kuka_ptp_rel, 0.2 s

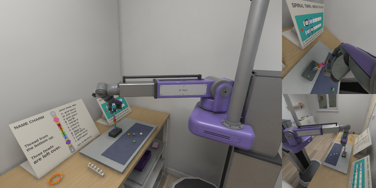R joints -31 89 178 -34 -106 113, 634 234 991, 0 -1 -100, 6 -100 1, 0, tips 17 35 104, 19 59 104, 7 35 84, -8 31 75, -18 32 68. Torso joints 701. Camera 37 866 1398, 49 -82 -30, -86 -51 0

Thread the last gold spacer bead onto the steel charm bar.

PTP_REL {A1 0.10, A2 -0.70, A3 -0.3, A4 0.08, A5 0.64, A6 0.31}
